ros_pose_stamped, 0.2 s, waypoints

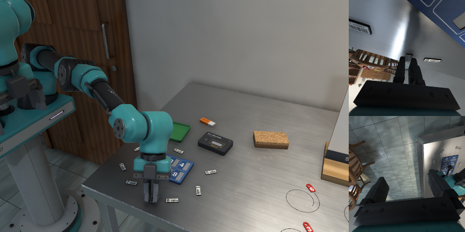R 627 -298 308, 0 0 -100, 0 100 0, 94. L 848 -151 25, 18 -46 -87, 93 37 -1, 12. Camera 1170 -587 624, -41 73 -54, 88 47 -3
right_pose: {position: {x: 0.6274, y: -0.2976, z: 0.3083}, orientation: {x: 0.000, y: -1.000, z: 0.000, w: 0.000}}
right_gripper: {position: 0.0940}
left_pose: {position: {x: 0.8478, y: -0.1510, z: 0.0250}, orientation: {x: 0.540, y: 0.802, z: -0.146, w: 0.210}}
left_gripper: {position: 0.0119}

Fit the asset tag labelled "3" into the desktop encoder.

right_pose: {position: {x: 0.6273, y: -0.2975, z: 0.3084}, orientation: {x: 0.000, y: -1.000, z: 0.000, w: 0.000}}
left_pose: {position: {x: 0.8490, y: -0.1362, z: 0.0490}, orientation: {x: 0.526, y: 0.811, z: -0.142, w: 0.213}}
left_gripper: {position: 0.0089}
